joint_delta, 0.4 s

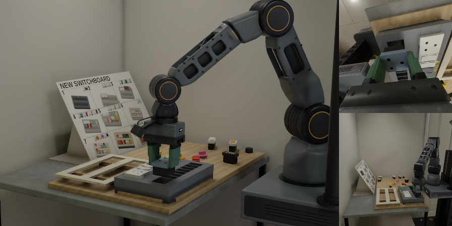R joints -46 19 109 0 52 -44, 351 308 116, 0 0 -100, 100 0 0, 49. Torso joints 496. Base. Camera -374 1537 504, 49 -85 -18, -86 -50 1

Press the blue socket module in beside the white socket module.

R501510491500499500490 B500500500
